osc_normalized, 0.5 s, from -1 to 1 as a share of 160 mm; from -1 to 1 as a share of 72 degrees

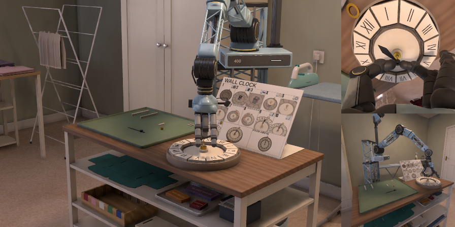R 812 -317 94, 4 -1 -100, 100 -7 4, 8, tips 0 -18 158, 30 110 168, 0 14 160, -30 110 168. Base. Camera 2711 -592 708, -96 7 -26, 7 100 0

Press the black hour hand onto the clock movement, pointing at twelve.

[-0.003, -0.008, -0.057, -0.012, -0.017, 0.007, 1.00, 0.000, 0.000, 0.000, 0.000, 0.000, 0.000, 0.000, 0.000, 0.000, 0.000, 0.000, 0.000, 0.000, 0.000, 0.000]
